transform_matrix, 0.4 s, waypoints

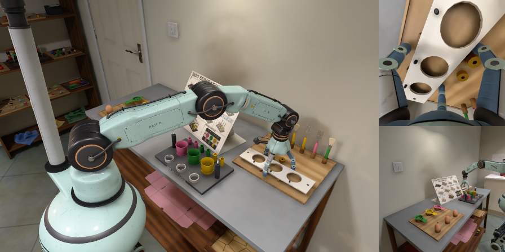R 616 -292 847, 1 0 -100, 100 -1 1, 132, tips 0 -73 147, 63 36 147, -67 38 147. Base. Camera -199 -613 1596, 58 60 -55, 71 -70 -2
matrix: 0.010 1.000 0.005 0.616 1.000 -0.010 0.000 -0.292 0.000 0.005 -1.000 0.847; gripper: 0.132; thumb: 0.000 -0.073 0.147; index: 0.063 0.036 0.147; middle: -0.067 0.038 0.147
base: 0.000 0.000 0.000

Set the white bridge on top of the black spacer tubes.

matrix: 0.010 1.000 -0.006 0.615 1.000 -0.010 0.001 -0.291 0.001 -0.006 -1.000 0.848; gripper: 0.124; thumb: 0.000 -0.070 0.147; index: 0.053 0.031 0.147; middle: -0.069 0.039 0.146
